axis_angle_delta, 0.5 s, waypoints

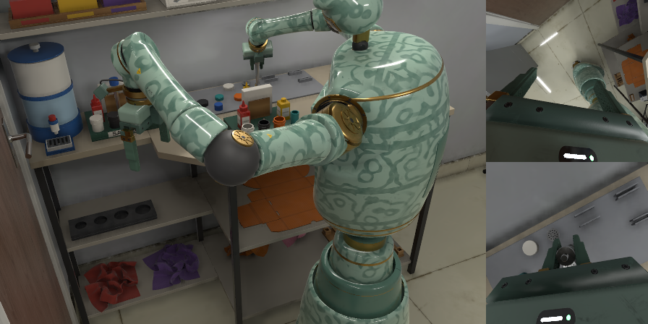R 565 -562 102, 22 -44 -87, -87 -49 3, 24. L 413 410 324, 0 0 -100, 0 -100 0, 110. Base. Camera -135 1150 889, 34 -76 -56, -92 -39 -3

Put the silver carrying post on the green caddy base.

right position: -7.2 14.5 11.1; rotation: -0.24 -0.86 0.45 0.4; gripper: 0.0
left position: 0.0 0.1 0.0; rotation: -0.33 -0.94 0.05 0.1
base: 0.0 0.0 0.0
